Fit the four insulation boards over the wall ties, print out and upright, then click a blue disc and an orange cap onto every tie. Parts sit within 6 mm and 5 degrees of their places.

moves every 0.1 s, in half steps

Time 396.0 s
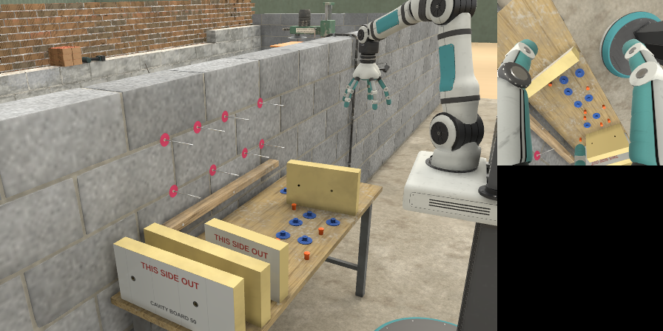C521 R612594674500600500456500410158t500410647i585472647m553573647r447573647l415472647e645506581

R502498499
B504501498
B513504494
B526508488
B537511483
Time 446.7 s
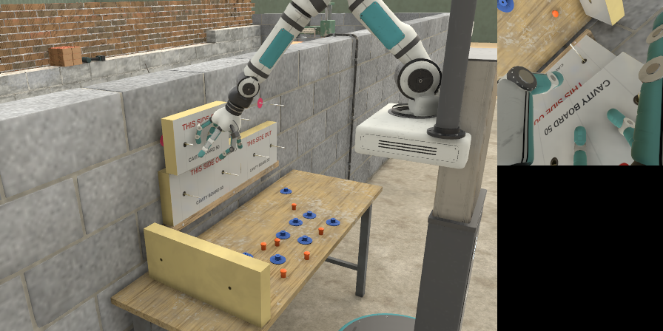C521 R466616605450586514431451553079t500452647i612463630m528538646r472538646l387464629e566487582

R472500520
R468498524
R465498524
R468498524
R475496520
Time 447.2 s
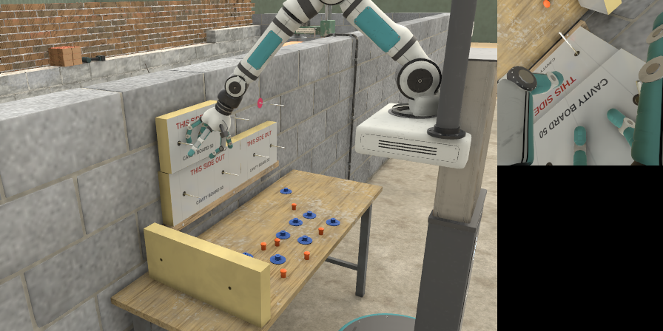C521 R457616611450585514431451553079t500452647i612463630m528538646r472538646l387464629e561492585

R482496513
R493496507
R497498503r500502500
R497498503m500503501
Rm500504501r500504501
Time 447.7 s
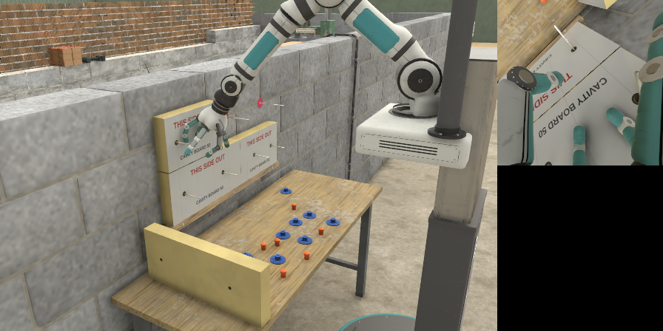C521 R455616612450585514431451553077t500452647i612463630m528536646r472536646l387464629e560493586

R503498500t500502500m499502501r501502501
R526500487
R552500471502496496500m498501500r501501500
R574508465503486486500
R578516467505478479500r500499500
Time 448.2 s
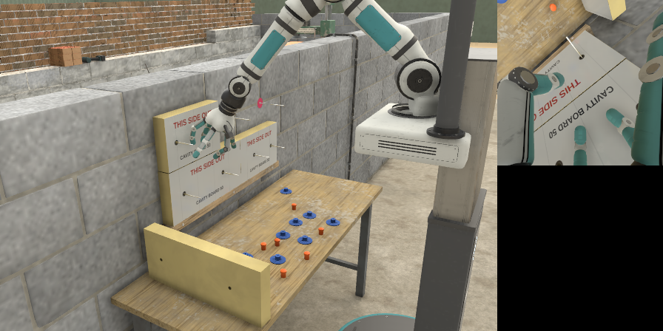C521 R464617608452587513427453549077t500454647i612463630m527538647r473538647l387464629e563489584

R565524467505472476500m500499500
R545526464502470476500
R526528457502468476500
R512528451502466479500
R497530446504464483500
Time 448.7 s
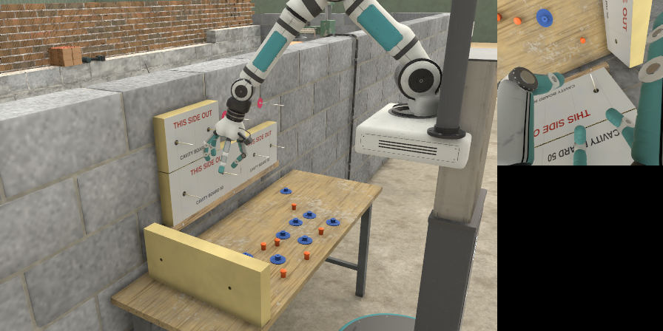C521 R475625597469595506408469524076t500454647i612463630m527537647r473537647l387464629e562490581

R486532440502464485500
R479534435503464486500
R476536432503464486500
R476536432503464489500
R479534433502462490500
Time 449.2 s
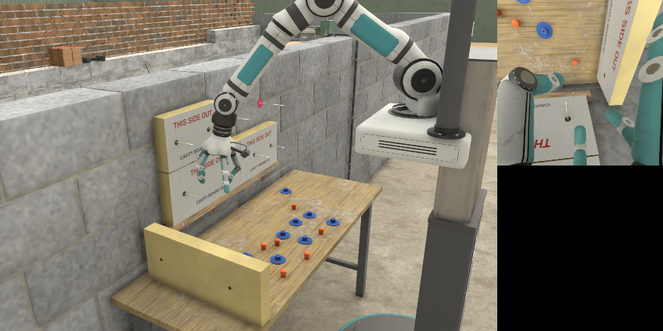C521 R469635579481598501402481491076t500454647i612463630m527537647r473537647l387464629e552500575

R484532436500462492500
R489530437500462492500
R491526440500462492500
R491522440502462493500
R493520442502462493500
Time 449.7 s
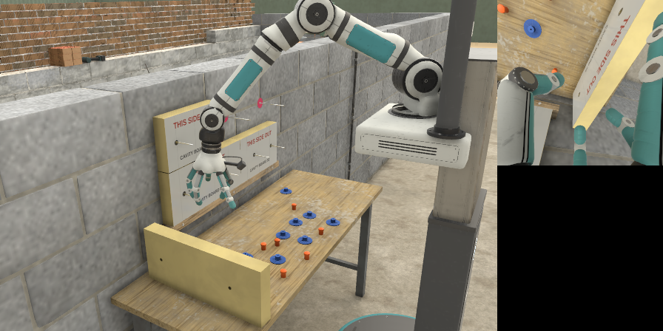C521 R465643562490599497411490456076t500454647i612463630m527537647r473537647l387464629e545510567

R494518443502462493500
R493516444503462494500
R493516444503462494500
R494522446503464494500
R494528449504466496500
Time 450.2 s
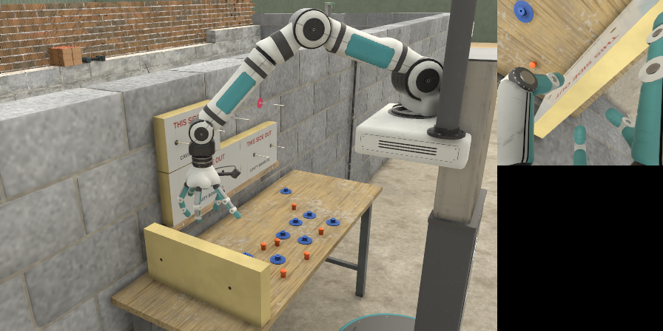C521 R463649547498600498431497428076t500454647i612463630m527537647r473537647l387464629e541519559

R496538457504472496500
R498542472503480497500
R501530486501488499500
hold
hold
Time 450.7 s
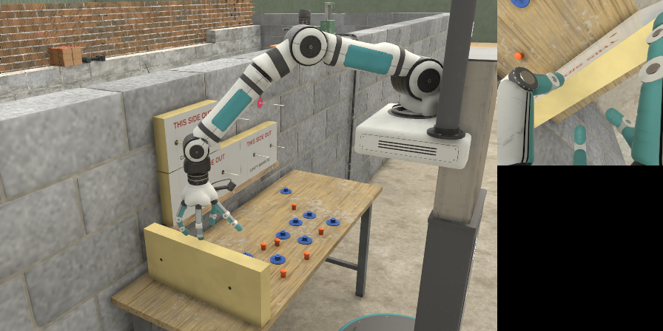C521 R462657540501600500444501417076t500454647i612463630m527537647r473537647l387464629e539528554

hold
R497522503
R496546504
R497556506499502501500
R498550504
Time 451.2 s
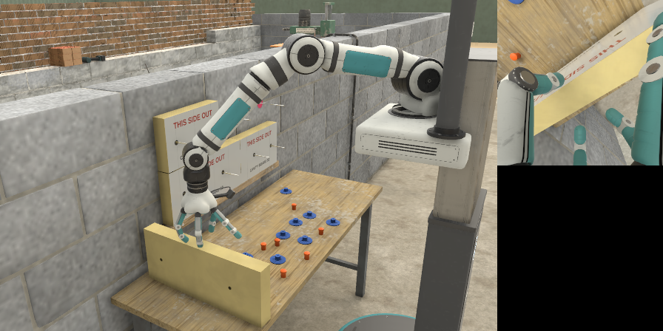C521 R461665540500600500443500418076t500454647i612463630m527537647r473537647l387464629e537535555

R500548503
R503546500t500502500m499498500r502498500
R503542500t500505500m497495500r504495500
R503538500t500509500m495493500r505493500
R501522501t500511500m493491500r506491500
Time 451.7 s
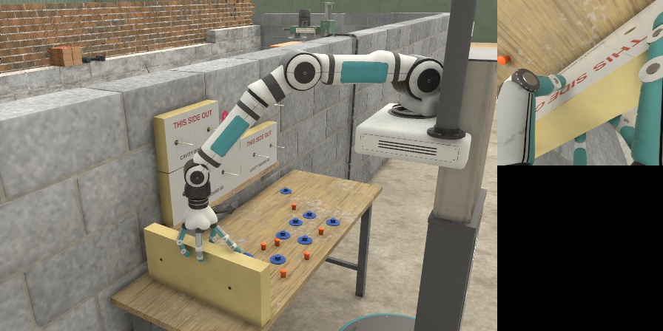C521 R461678541500600500443500418066t500459647i612463630m524533647r476533647l387464629e535546554

R501506501t500511500m493491500r507491500
R503498500501500501500t500501499m499498499r501498499
Rt500506497i499502502m496494497r504494497l503501503
Rt500514492i496502504m492488493r508488493l506502505
Rt500521490i493503507m488483491r512483491
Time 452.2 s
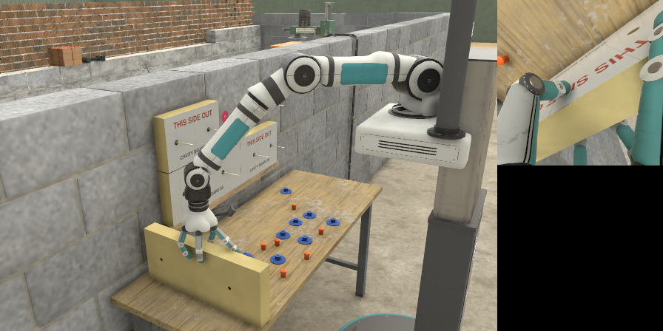C521 R461679541500600500443500418053t500468645i612463630m521529646r480529646l388463630e535546554

Rt500519491i494503506l506503505
R503494500t500520491i493503506m488482491r511482491l506503505
R504476502t500519491i494503506
R504454502i492504507m489481491l506503505
R510434499500502500500m490480491r511481491
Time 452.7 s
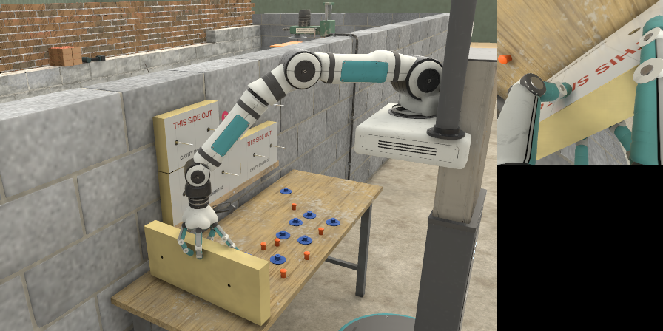C521 R461674541499600500443500418049t500469645i604464636m515529645r484529645l393464633e536542554

R523426495499506499500m496480493r505481493l506503505
R544424495500510497500t500519491m499480494r502481494l506503504
R567426496500516494500i498503502m500480494r501480494l506504504
R582434504500520494500t500520490m500480493r500480493l506504504
R587442512499522496500m501479493r499480493l506504504
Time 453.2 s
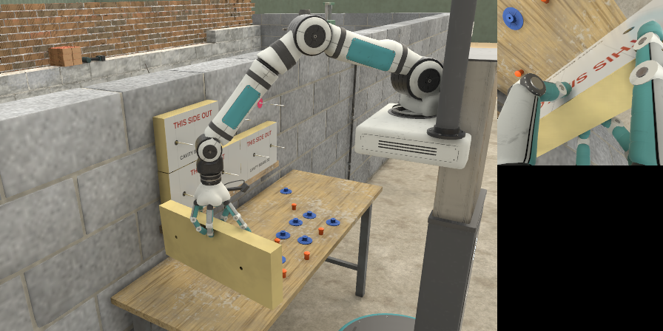C521 R474656540502600500434501425047t500469645i601465639m514529645r486529645l400466638e542519554

R591446525499524496500
R592446538500528494500t500521490m502479493r498479493
R584448553502530496500
R575448567500528497500t500521489m503479493r496479493
R562450579500528500500
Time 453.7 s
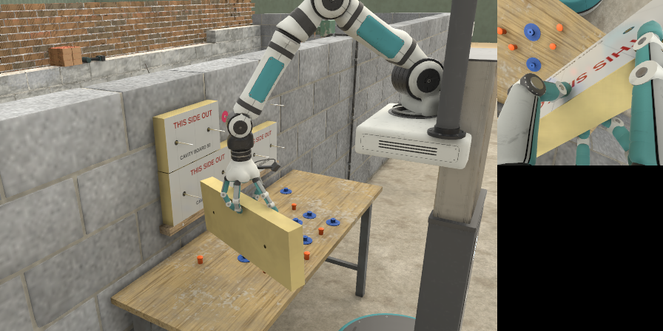C521 R496642551504600499417503444047t500469645i601465639m515528645r486528645l401466639e554498561

R551450589499528501500m504479493r495479494
R543452594500528500500
R535454598501528501500m506479493r494479494
R531458599503526503500
R528458602501524504500m507478493r492479494
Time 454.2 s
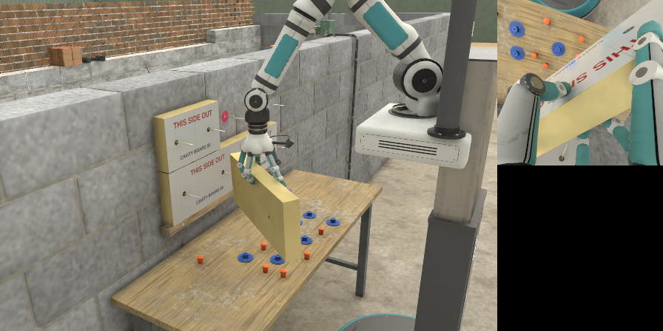C521 R507631576501600498406500467048t500468645i601465639m515528645r486528645l401466639e566485574

R528460602500524503500
R527460603501524501500m508478494r491478494
R527462603503522500500
R528462602503522500500m509478494r490478494
R531462602501522499500
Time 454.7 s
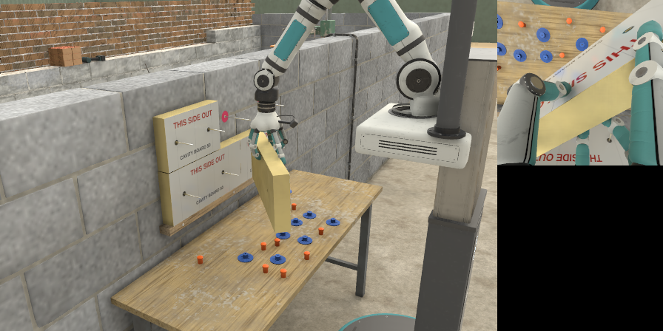C521 R514621604499600498401499488048t500468645i601465639m515528646r485528645l401466639e576480585

R531462602501522499500m510478493r489478494
R529462603503522497500
R528462602503522497500
R525462602501524499500
R527462603501524499500
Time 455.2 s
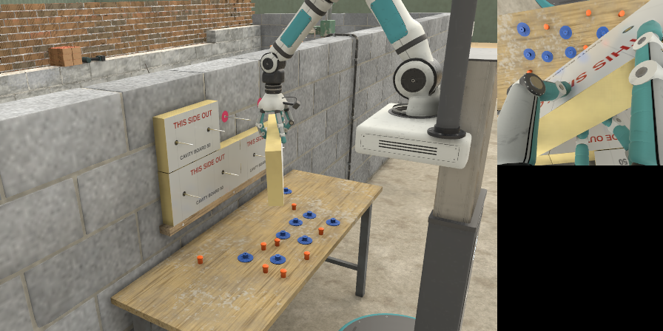C521 R521611631500600499400500509048t500468645i601464639m516528646r484528646l401465639e584478594

R527462603501524499500
R527462603501526501500
R525462602503526503500
R525460602504526504500
R525462602503526506500
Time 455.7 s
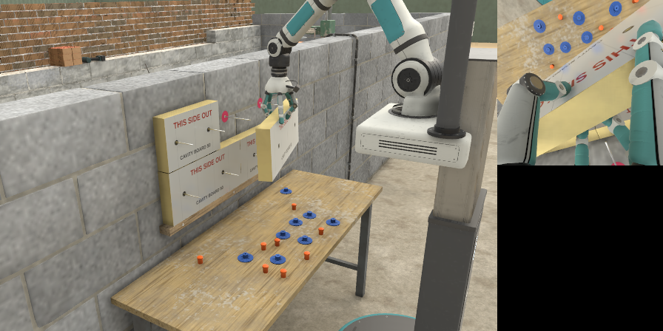C521 R527601659498600500405498532048t500468645i601464639m517528646r484528646l401465639e588479602

R524462603504526507500
R518464603505526506500
R507466599505524506500
R491474582504516504500
R479482557504510504500
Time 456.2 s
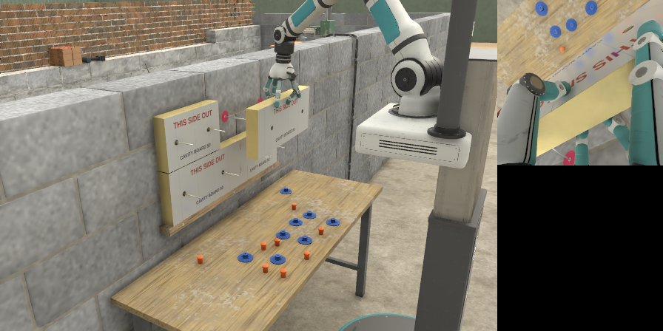C521 R529593685493600504415492551048t500468645i601464639m517528646r484528646l401465639e589483612

R483490529
hold
hold
hold
R501498499
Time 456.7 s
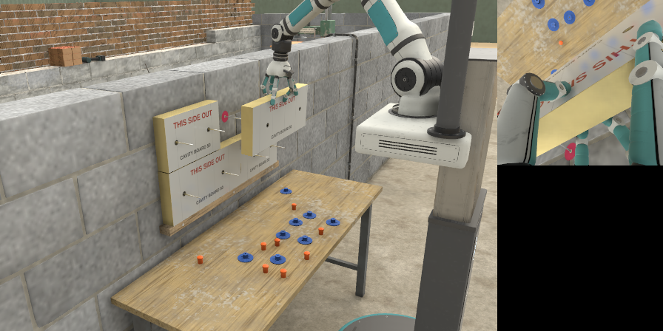C521 R527592689492600505416491553048t500468645i601464639m517528646r484528646l401465639e588485614

hold
hold
R500498497
hold
hold
hold
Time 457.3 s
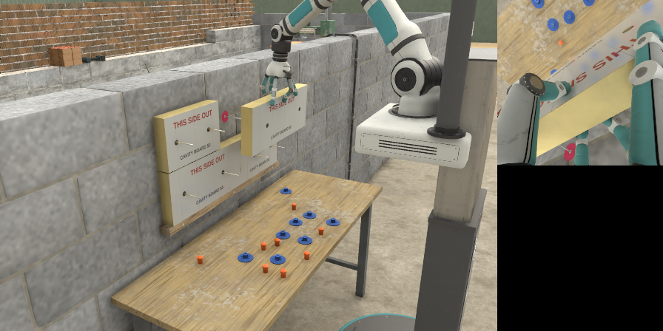C521 R527592689492600505416491553048t500468645i601464639m517528646r484528646l401465639e588485614

R493490507497500500500
R482484513496500501500
R481486515
R484492509
R485494508
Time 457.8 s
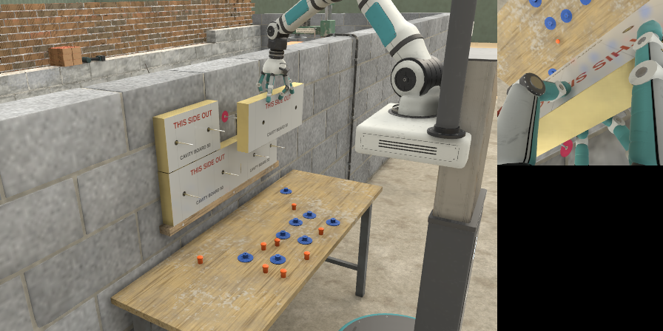C521 R523590692492600503416491553048t500468645i601464639m517528646r484527646l401465639e586487616

R488496508
R490498507
R490498507
R494498503
R499498501
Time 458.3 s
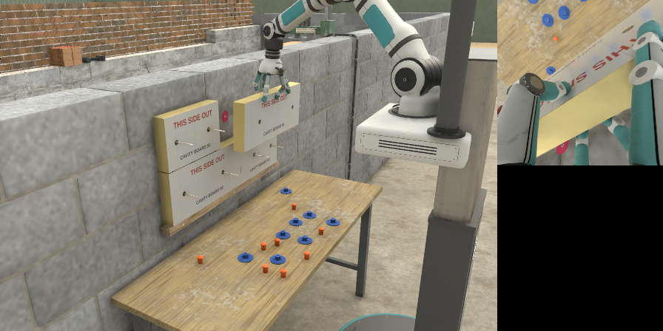C521 R519590694492600503416491553048t500468645i601464639m517528646r484527646l401465639e584490618

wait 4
R503496497
R504494499
hold
hold
R501498499
hold
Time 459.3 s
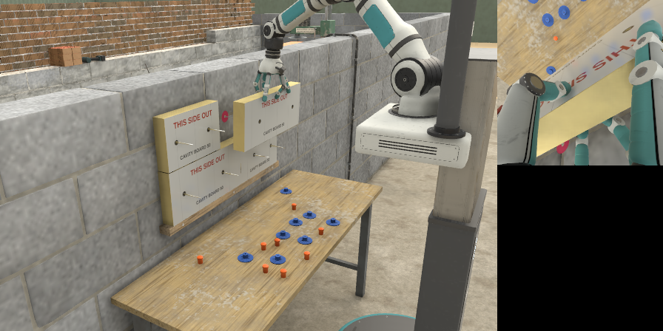C521 R519590694492600503416491553048t500468645i601464639m517528646r484527646l401465639e584490618

R488498505500500503500
R467498520501498504500
R452498530501498504500
R446498533503500506500
R452498530
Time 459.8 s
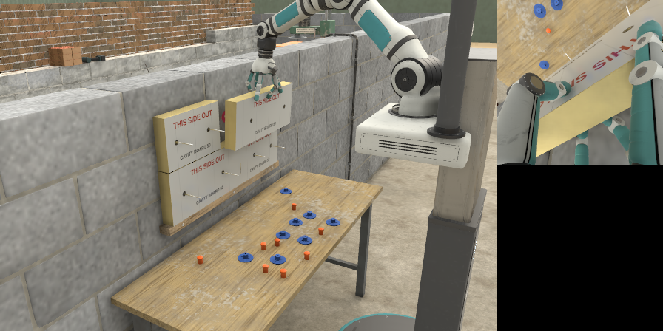C521 R510590700489599504416488553048t500468645i601464639m517528646r484527646l401465639e579497622

R462498524
R474498516t500512496i500501501m504489498r499492498l502502502
R488498505t500501500i500501500m499500500r500499500l500500501
Rt500499500i500501500m501500500r499500500l501500500
Ri500501500m501500500r498500500l501500500
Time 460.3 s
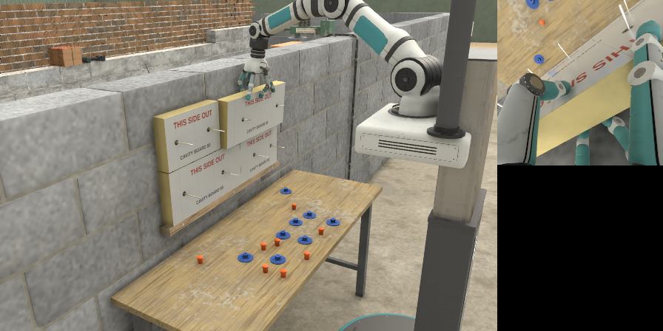C521 R504590704488599505416488553051t500467646i600465639m516530646r484530646l400465638e575503625

Rt500499499i501500499l500500499
Rm502500499r498500499l500501500
Rt500495500i502500499m505503499r496503499l499501500
Rt500494501i509499493m507503500r493504500l497501499
Ri514498489m508503500r492504500l492500495
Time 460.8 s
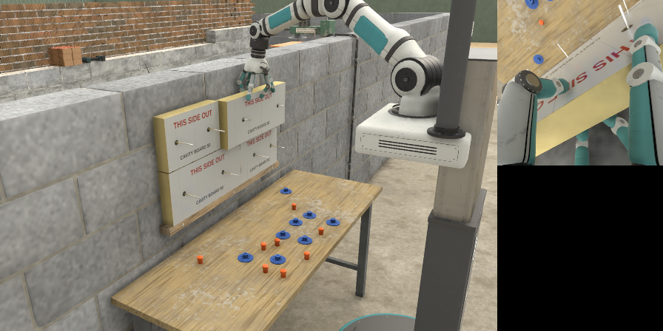C521 R504590704488599504416487553060t500462645i600465640m521533646r480532646l400465638e576503625

Ri510499492m504501501r496501501l492499495
R504484499t500496501i506499495m503503501r497502501l493499495
R506460497t500493501i504499497m503505501r497504501l495499496
R512446495501498501500t500493500i503499497m503505500r496505500l495499496
R517452492503498503500t500495500i504499496
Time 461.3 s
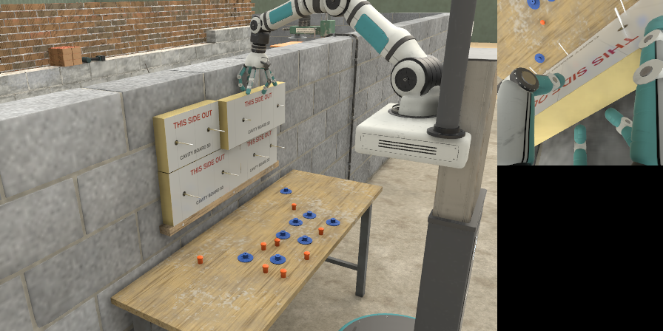C521 R505584703487599505416487552076t500454647i607465635m527537647r473537647l390464631e577500624

R524472491505496506500i504499497
R530492489507496507500
R542506483508494509500
R553510478509494510500i504499497
R559512473511496512500i504499496
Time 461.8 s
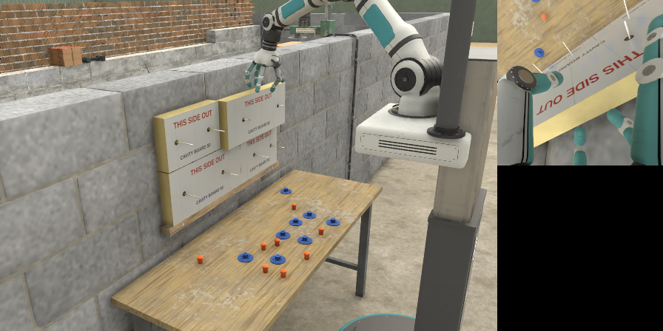C521 R514582700480597511415477547080t500452647i609465633m528539647r472539646l387463629e586488617

R558516469512496513500
R551528470512498513500
R539546472514500512500
R525562477515502511500
R511572482517502509500
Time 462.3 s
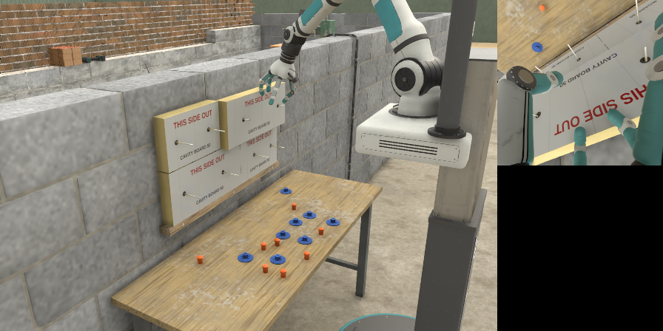C521 R525592693469592522418462542080t500452647i612464629m528539647r472539646l387463629e594479609

R502578487517504506500
R496582493517506506500
R492578497517504506500
R489568499514504503500
R484548506510504502500
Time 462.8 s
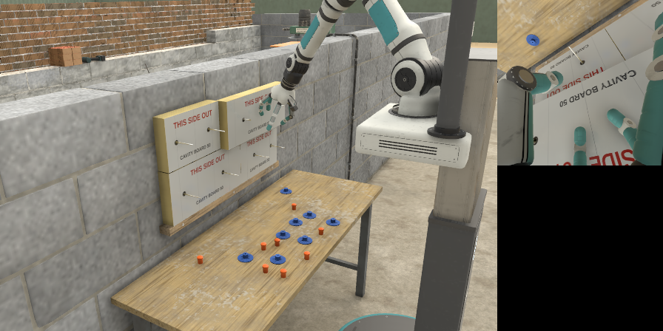C521 R523613692465586537422452539080t500452647i612464629m528539647r472539646l387463629e588485614

R480524510
R474506516
R469498520
R466498523
R465498521
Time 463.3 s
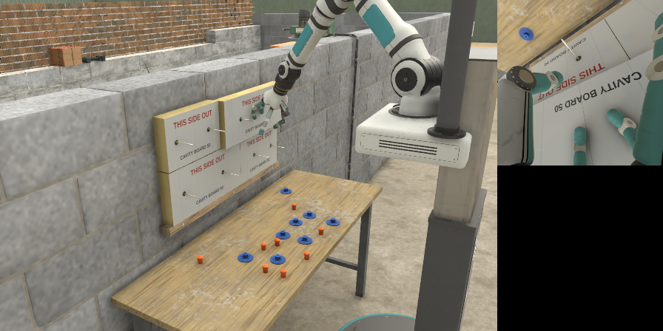C521 R515616697465585539422451539080t500452647i612464629m528539647r471539646l387463629e583490617

R468498518
R475496514
R487496509
R496496504
hold
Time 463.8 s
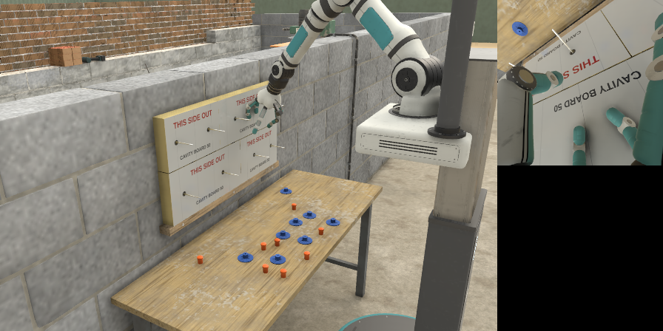C521 R510616700465585539422451539078t500452647i612464629m528536646r472536646l387463629e580493619

Rr500503501
Rm500504501r500504501
R512498495m500505501
R536498480r501505501
R555498468r500502500
R560496464m500500499r500500499
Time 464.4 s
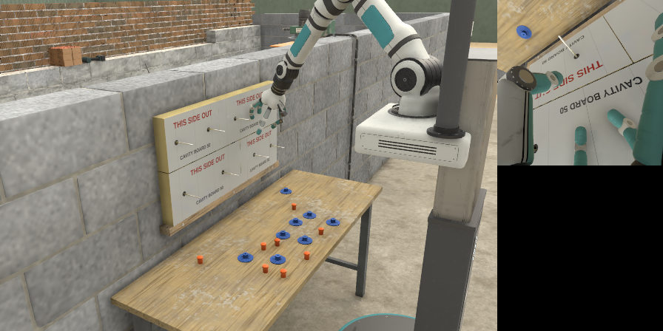C521 R515616696465585539422450539081t500452647i612464629m528540647r472540647l387463629e583490617

R551498470m500499499r500499499
R539500478
R530500483
R523500487
R516500491
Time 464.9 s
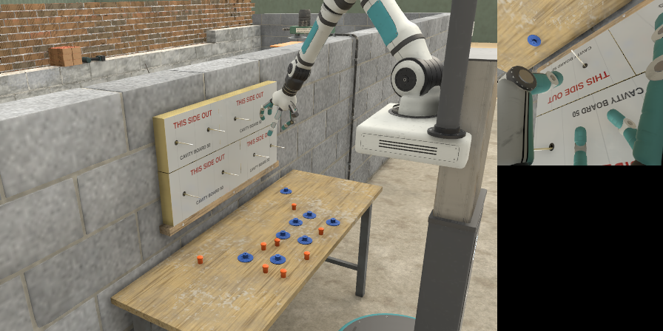C521 R525616691465585539422451539080t500452647i612464629m528539646r472539646l387463629e588485614

R509500495
hold
hold
Rr499500500
Rt500494502i497501503m504505502r496505502l504501503
Rt500480504i488504510m512515504r488515504l512504510
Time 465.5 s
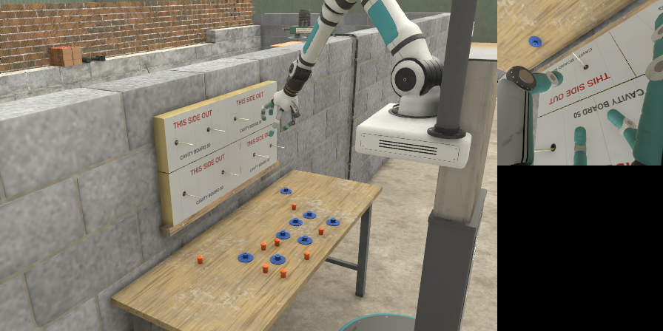C521 R526616690465585539422451539082t500451647i612464630m528540647r471540647l388464630e588485614

Rt500470502i479507514m520526502r481526502l521507514
Rt500467498i477507514m521528498r480528498l523508514
Ri483505509r486520496
Rt500486497
Rr497504499
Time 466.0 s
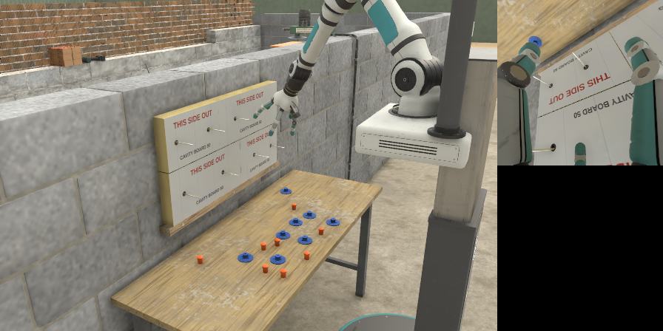C521 R526616690465585539422451539158t500412647i587472646m552571647r449571647l413472646e588485614

Rt500498500
hold
R503494494t500503500i498501500m499499500r501498500l503501500
R500480476494498503500t500506499i495502500m497496500r503495500l506502500
R496466452487496504500t500509499i492503500m495493500r505493500l508502500
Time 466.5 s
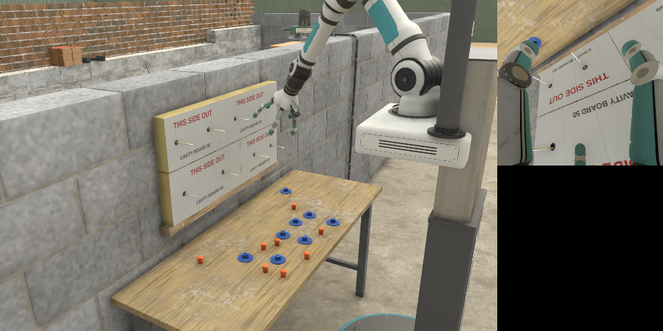C521 R525614688464586537422451539158t500413647i583473647m551571647r449571647l417473647e589483612

R490458430481496503500t500510500i491503500m494492500r506492500l509503500
R481456417477496502500t500510500i490503500m494492500r506492500l510503500
R473462408477494499500t500507500i490503500m494491500r506492500l510503500
R467472405482490495500t500506500i489503500m494491500r506491500l511503500
R466484404486484488500t500505500i489504500m493491500r506491500l511504500
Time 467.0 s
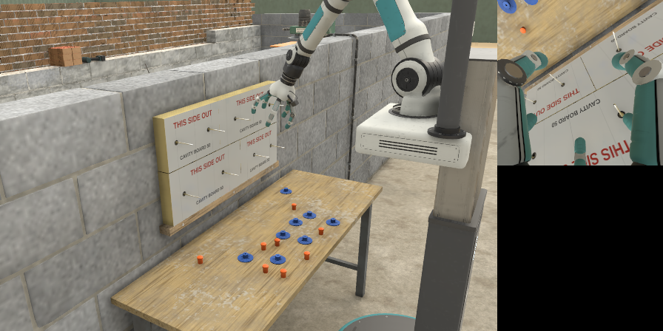C521 R519605666463591520420458543129t500426647i568478647m542557647r458558647l432478647e593476601

R468492402489476485500t500506500i489504500m493491500r506491500l511504500
R468498402494472484500t500507500i489504500m493491500r506491500l511504500
R468502402495472483500t500508500i489503500m493491500r507491500l511503500
R465508405492474483500t500508500i489503500m493491500r507491500l511504500
R460512406489478485500t500509500i489504500m493491500r507491500l511504500
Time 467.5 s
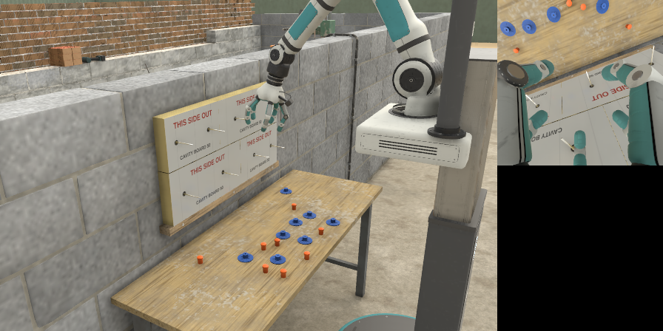C521 R510605639475597507407474525100t500437647i552483647m532544647r467545647l448483647e588475593

R456514407489484485500t500509500i489504500m493490500r507491500l511504500
R456512407489486485500t500509500i489504500m493490500r507491500l511503500
R459512405492482485500t500509500i488504500m493490500r507490500l512503500
R463510404496478484500t500510500i488504500m493490500r507490500l512503500
R466508404502474485500t500511500i488504500m493490500r507490500l511504500
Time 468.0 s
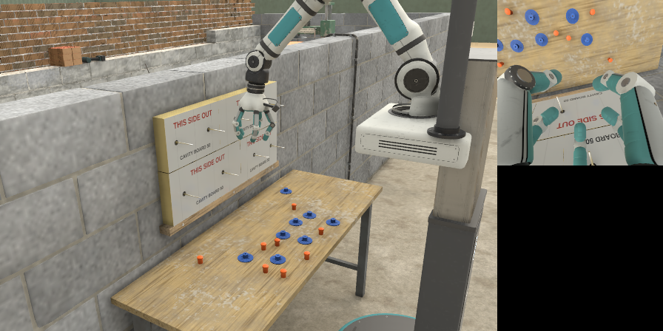C521 R499609613489599497401490510068t500451647i536489647m522530647r477531647l464488647e577479588

R470506408505474485500t500511500i495502500m497495500r504495500l505502500
R477504421505478487500t500511500i495501500m497496500r504495500l505502500
R483504440503484492500t500511500
R492502467502492496500t500502499i495502498m497495498r503495498l504501498
Rt500509496i485505493m491488493r509487493l514505493
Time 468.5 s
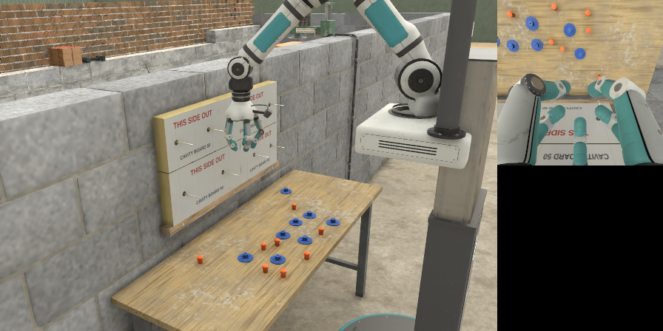C521 R493611595500600500400500492045t500467647i528491647m517523647r483524647l472491646e570483580

Rt500503500i500500499m500500499r500500499l500500501
R504496502i504499502m502503502l497499502
Rt500500502r496506503
Rt500505498i492502497m495494497r505493497l508503496
R503500500t500501500i501499500m501501500r499501501l499499500
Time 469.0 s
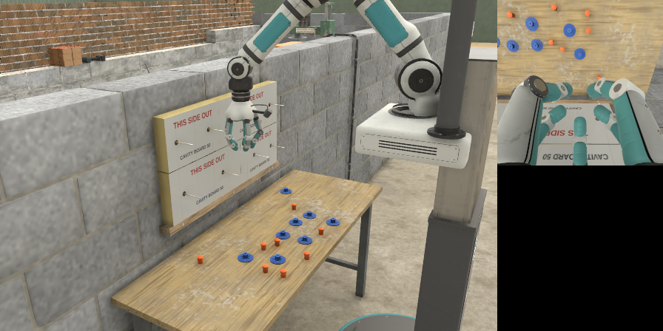C521 R493611595500600500400500493039t500471646i526492646m516521646r484521646l475492646e570483580

R503506500l498499501
R503512500e497516500
R503518500e500524500
R503524500e500532500
R503530500e500536500
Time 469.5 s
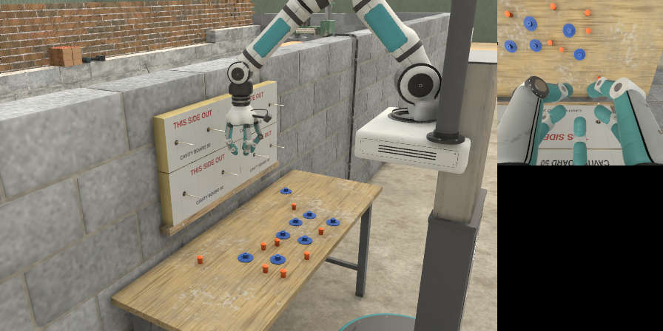C521 R493615595500600500400500493041t500471646i527491646m517523646r483523646l473491647e570487580

R504540502e499542501
R503544503e496546501
R501550501e493548501
R503548500e494546500
R503544500e497544500
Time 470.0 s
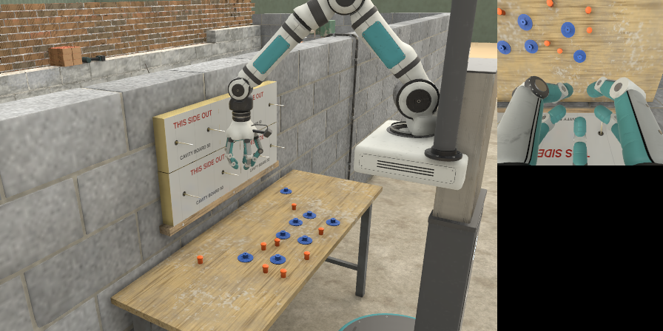C521 R493628595500600500400500493041t500471646i527491646m517523646r483523647l473491647e569499580

R503540500e499544501
R503538500e500544500
R503538500e500544500
R503540500e499544501
R503542500e497544500
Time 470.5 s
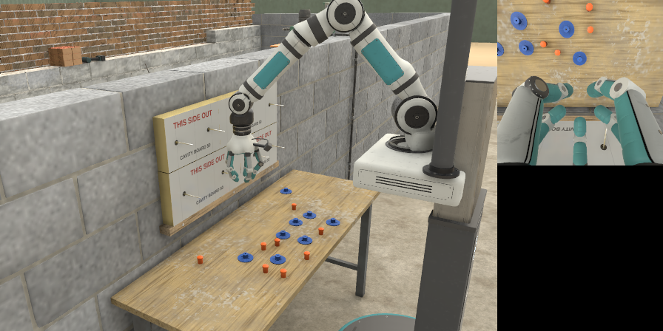C521 R493639595500600500400500493041t500471646i527491646m517523646r483523647l473491647e569510580

R503540500e499544501
R504540502e499544501
R503538503e499544501
R501542501e497544500
R503540500e497544500
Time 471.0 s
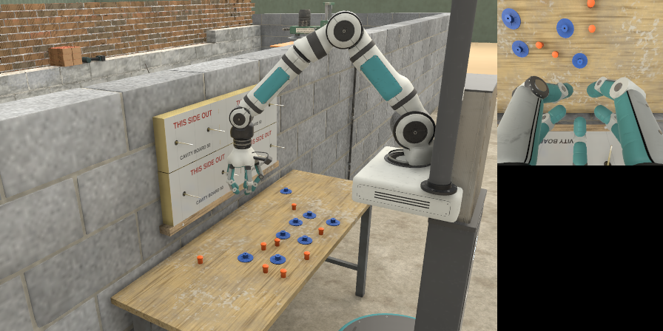C521 R493651595500600500400500493041t500471646i527491646m517523646r483523647l473491647e569522580

R503538500e500542500
R503540500e497544500
R503540500e497544500
R503540500e499542501
R503538500e500542500
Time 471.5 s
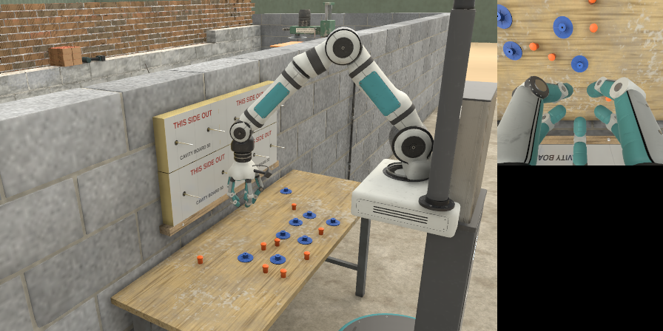C521 R493662595500600500400500493041t500471646i527491646m517523646r483523647l473491647e569533580

R501540501e499544501
R501538501e500544500
R503540500e500544500
R503542500e499544501
R503542500e497544500
